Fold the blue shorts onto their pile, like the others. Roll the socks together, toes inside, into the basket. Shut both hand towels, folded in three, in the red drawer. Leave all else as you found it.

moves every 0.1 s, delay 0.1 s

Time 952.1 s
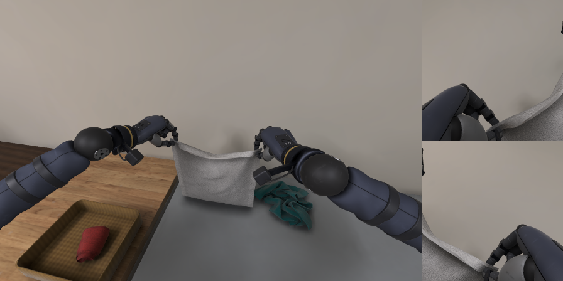C532 R533587364486578561482438576000t516540623i516557625m507545563r490543556l478542551e614590284 L470587378539578549452563438000t515460623i516444625m507455562r490457556l478458551e382587289 E504532

R497516485498500500500 L497516484499501502500
R497515485498500499500 L497516484498500502500
R497515485 L497515485498500501500
R496515485498500500500 L497515485499500501500
R496516485 L497515485499500501500
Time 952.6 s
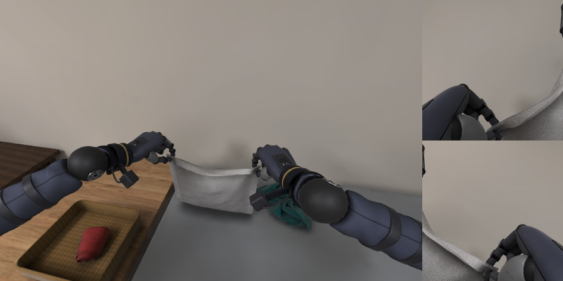C532 R531595356486580558482440578000t516540623i516557625m507545563r490543556l478542551e615594280 L469596369537580547450560437000t515460623i516444625m507455562r490457556l478458551e378589282 E504532

R497516485498500499500 L496515485498500501500
R497515485498500499500 L497515485498500501500
R497515485497500499500 L497515485498500502500
R497515485497500499500 L497516486498500502500
R497516486497500499500e501504496 L497516486497500502500
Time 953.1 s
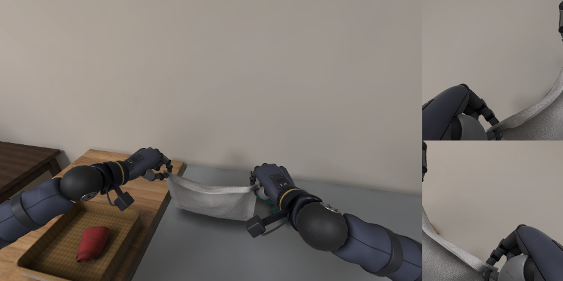C532 R529604347487583555481444581000t516540623i516557625m507545563r490543556l478542551e615599277 L467604361535583544449556435000t515460623i516444624m507455562r490457556l478458551e375590276 E504532

R496516486497500500500 L497516485497501502500
R497516485497500500500 L497516485498500502500
R497515485497500499500 L497516485498500502500
R497515486497500499500 L498515485497500502500
R496516486497500499500 L497515486497500502500
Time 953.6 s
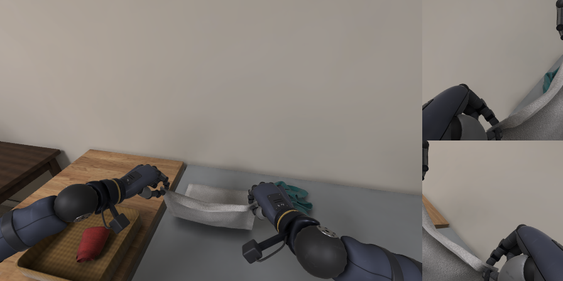C532 R527613339488586550480449583000t516540623i517557625m507545563r490543556l478542551e615602275 L465613353532586540447551433000t515460623i516444624m507455562r490457556l478458551e372590270 E504532

R496516485497500499500 L497516486498500502500
R496516485497499499500 L497516485498500501500
R497516486497500499500 L497516485498500502500
R497515486497500500500 L497516486497500502500
R497516486497500500500e499506495 L498516486497500502500
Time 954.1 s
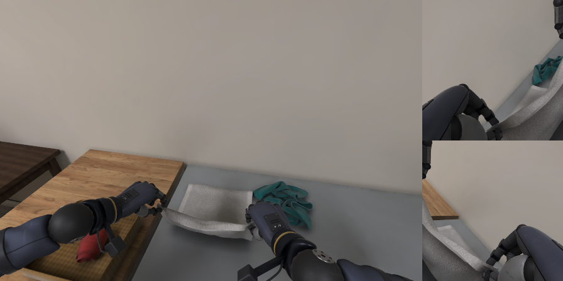C532 R526622331489589545479454586000t516540623i517556624m507545563r490543556l478542551e614607271 L463622345529589536445546430000t515461623i516444624m507455562r490457556l478458551e370590265 E504532

R497516486497500499500e499505496 L497516486498500502500
R497516486497500499500e498507495 L497516486498500502500
R497514487498500499500e498507495 L497514487498500502500
R497513488498500499500 L498513488498500502500
R498510491498500500500 L498510491498500501500
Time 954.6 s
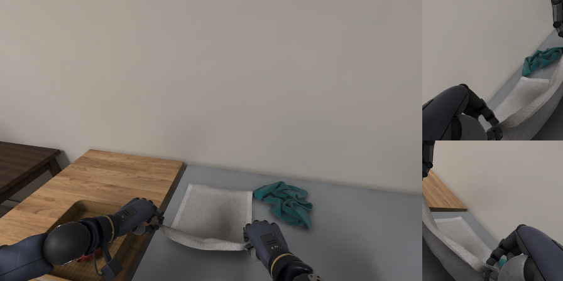C532 R524630324490591541479458588000t516540623i517556624m507545563r490543556l478542551e613611269 L462631337525591533444542429000t515461623i516444624m507455562r490457556l478458551e369590261 E504532

R499508493498500500500 L499508493
R499504496
L500501499
R500500500
hold
